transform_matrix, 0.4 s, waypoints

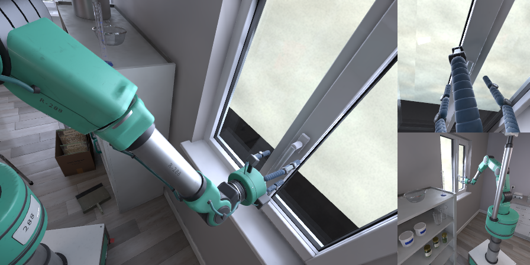R 1001 -54 1333, 93 36 0, -18 45 -87, 111. Camera 563 -367 1803, 26 69 -68, 97 -19 18
matrix: 0.314 -0.176 0.933 1.001 -0.815 0.454 0.360 -0.054 -0.487 -0.873 -0.001 1.333; gripper: 0.111

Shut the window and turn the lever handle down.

matrix: 0.316 -0.171 0.933 0.948 -0.818 0.449 0.360 -0.075 -0.480 -0.877 0.002 1.333; gripper: 0.128
